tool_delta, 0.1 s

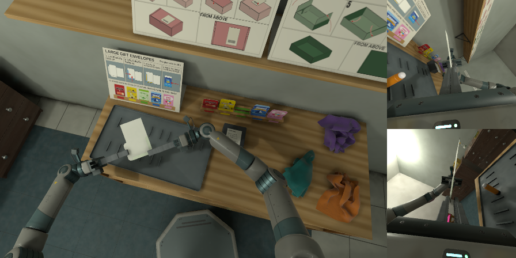R -176 910 236, -93 11 -34, -1 94 33, 15. L -284 906 233, 93 -11 34, 1 -94 -34, 0. Base. Camera 1131, 1 93 36, 100 -1 0

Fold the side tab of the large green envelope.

R504517457498502488508 L500500501 B500500500
